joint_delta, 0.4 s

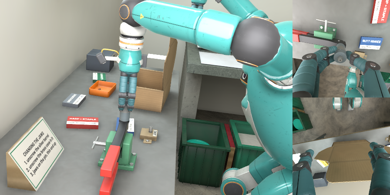R joints 152 63 -74 113 129 -99 -2, 364 -76 279, 0 0 -100, 0 100 0, 126, tips 0 -75 146, 12 74 147, -12 74 147. L joints 147 103 -108 105 107 -90 135, 473 406 140, 0 0 -100, 27 -96 0, 17, tips 0 17 145, 12 -17 146, -12 -16 147. Torso joints 320. Base. Camera 261 1222 480, 18 -92 -35, -97 -23 10

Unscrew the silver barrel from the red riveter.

L483500519494502498824487t500499499i500500500m500501500 B500500500
